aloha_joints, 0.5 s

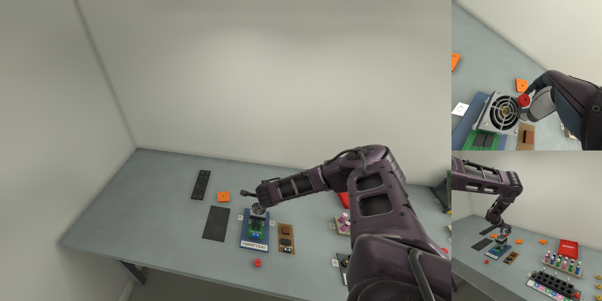R joints 75 57 -124 96 30 -61 126, 458 -355 108, -1 1 -100, 64 -77 -1, 20, tips 13 17 105, 12 62 106, 6 37 61, -8 35 53, -18 33 48. Torso joints 879. Base. Camera 128 -38 758, 69 -30 -66, -41 -91 0
[1.313, 0.988, -2.166, 1.681, 0.525, -1.065, 2.202, 0.24, 0.013, 0.017, 0.105, 0.012, 0.062, 0.106, 0.006, 0.037, 0.061, -0.008, 0.035, 0.053, -0.018, 0.033, 0.048, 0.879, 0.000, 0.000, 0.000]

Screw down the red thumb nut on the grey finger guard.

[1.369, 1.143, -2.291, 1.506, 0.157, -0.075, 1.463, 0.24, 0.012, 0.017, 0.105, 0.012, 0.061, 0.106, 0.006, 0.037, 0.062, -0.008, 0.034, 0.055, -0.018, 0.033, 0.050, 0.880, 0.000, 0.000, 0.000]
